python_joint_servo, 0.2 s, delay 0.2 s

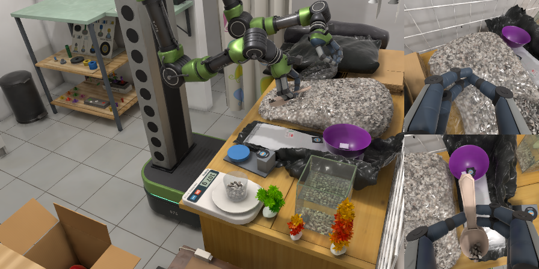R joints 2 5 116 36 -87 94, 591 -182 871, 51 -8 -86, -14 -99 1, 11, tips 0 -15 128, 12 13 130, -12 13 130. L joints 9 13 93 63 -97 41, 647 138 855, 66 -44 -61, -55 -83 0, 0, tips 0 0 142, 12 -7 142, -12 -5 149. Torso joints 548. Base. Camera 880 -1224 1504, -44 68 -58, 87 48 -10
right.servo_j([0.033, 0.095, 2.018, 0.632, -1.519, 1.640])
right.gripper.move(0.011)
right.move_thumb(0.000, -0.015, 0.128)
right.move_index(0.012, 0.013, 0.130)
right.move_middle(-0.012, 0.013, 0.130)
left.servo_j([0.161, 0.234, 1.619, 1.100, -1.694, 0.716])
left.gripper.move(0.000)
left.move_thumb(0.000, 0.000, 0.142)
left.move_index(0.012, -0.007, 0.142)
left.move_middle(-0.012, -0.005, 0.149)
torso.move(0.548)
base.move(0.000, 0.000, 0.000)

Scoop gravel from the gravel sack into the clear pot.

right.servo_j([0.298, 0.198, 1.927, 0.719, -1.661, 1.540])
right.gripper.move(0.000)
right.move_thumb(0.000, -0.002, 0.120)
right.move_index(0.012, 0.003, 0.125)
right.move_middle(-0.012, 0.003, 0.124)
left.servo_j([0.163, 0.232, 1.622, 1.097, -1.692, 0.718])
left.move_thumb(0.000, -0.014, 0.134)
left.move_index(0.012, -0.004, 0.141)
left.move_middle(-0.012, 0.018, 0.137)
